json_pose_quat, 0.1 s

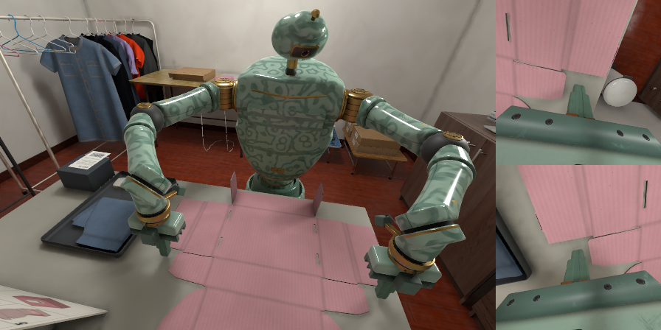R 652 -256 778, -1 1 -100, 0 100 1, 0. L 655 255 779, -1 0 -100, 0 100 0, 0. Base. Camera 967 -8 1266, -83 -13 -54, -17 98 4
{"right": {"position": [0.652, -0.256, 0.778], "rotation": [0.006, -0.002, -1.000, -0.004], "gripper": 0.000}, "left": {"position": [0.655, 0.255, 0.779], "rotation": [0.007, 0.001, -1.000, 0.000], "gripper": 0.000}, "base": [0.000, 0.000, 0.000]}

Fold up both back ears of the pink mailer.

{"right": {"position": [0.659, -0.254, 0.763], "rotation": [0.000, -0.001, -1.000, -0.003]}, "left": {"position": [0.662, 0.255, 0.764], "rotation": [0.001, 0.000, -1.000, -0.001]}}
